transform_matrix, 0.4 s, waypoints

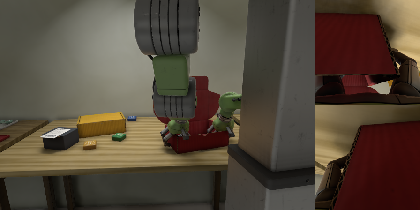R 483 -127 11, 51 -10 -86, -1 99 -12, 6, tips 18 -9 131, 18 12 127, -18 14 130, -18 -8 130. L 456 115 22, 46 8 -88, -13 99 3, 45, tips 18 30 134, 18 -31 137, -18 -21 129, -18 30 136. Base. Camera -373 316 402, 96 -15 -23, -16 -99 -3
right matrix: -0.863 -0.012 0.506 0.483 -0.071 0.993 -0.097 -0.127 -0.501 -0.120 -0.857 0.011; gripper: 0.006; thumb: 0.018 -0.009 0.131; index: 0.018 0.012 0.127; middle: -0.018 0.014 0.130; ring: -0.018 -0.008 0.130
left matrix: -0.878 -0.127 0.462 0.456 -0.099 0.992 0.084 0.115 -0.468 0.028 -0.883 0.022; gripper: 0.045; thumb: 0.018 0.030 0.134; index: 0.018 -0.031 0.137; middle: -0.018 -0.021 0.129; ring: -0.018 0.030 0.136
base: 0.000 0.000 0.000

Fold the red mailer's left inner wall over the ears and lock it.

right matrix: -0.864 -0.019 0.503 0.483 -0.074 0.993 -0.091 -0.128 -0.498 -0.116 -0.860 0.004; gripper: 0.000; thumb: 0.018 -0.005 0.129; index: 0.018 0.009 0.127; middle: -0.018 0.009 0.128; ring: -0.018 0.001 0.126
left matrix: -0.877 -0.142 0.459 0.457 -0.099 0.988 0.118 0.121 -0.470 0.058 -0.881 0.022; gripper: 0.039; thumb: 0.018 0.028 0.131; index: 0.018 -0.026 0.132; middle: -0.018 -0.015 0.127; ring: -0.018 0.026 0.132
base: 0.000 0.000 0.001
